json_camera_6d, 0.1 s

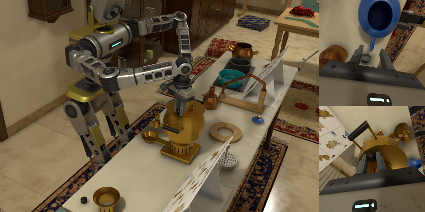R 85 21 1481, -5 85 53, -64 -43 64, 25. L 130 -73 1969, -6 85 53, -88 -29 37, 48. Base. Camera 1056, 5 -85 -52
{"right": {"position": [0.085, 0.021, 1.481], "rotation": [-0.768, 0.305, -0.563, -0.638, -0.434, 0.636], "gripper": 0.025}, "left": {"position": [0.130, -0.073, 1.969], "rotation": [-0.469, 0.447, -0.762, -0.881, -0.291, 0.372], "gripper": 0.048}, "base": [0.000, 0.000, 0.000]}

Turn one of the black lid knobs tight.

{"right": {"position": [0.085, 0.021, 1.480], "rotation": [-0.742, 0.315, -0.592, -0.669, -0.415, 0.617], "gripper": 0.000}, "left": {"position": [0.129, -0.073, 1.969], "rotation": [-0.469, 0.447, -0.762, -0.881, -0.291, 0.372], "gripper": 0.048}, "base": [0.000, 0.000, 0.000]}
